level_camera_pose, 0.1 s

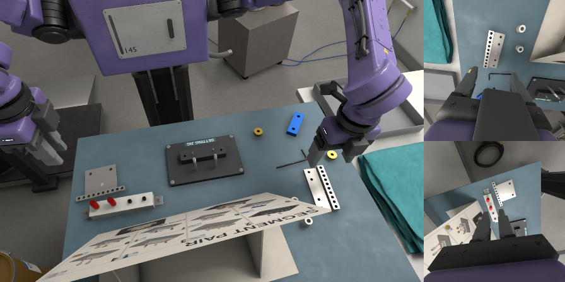R -304 412 271, 0 100 0, -8 0 100, 21. L 253 509 314, 0 100 1, -99 0 -14, 72. Base. Camera 1537, -2 81 58, 100 2 0
R424603318500600500492500600021 L563627328500600501401500486072 B500500500

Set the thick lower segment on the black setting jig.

R419608319500600500452500588021 L565641325500600500401500489072
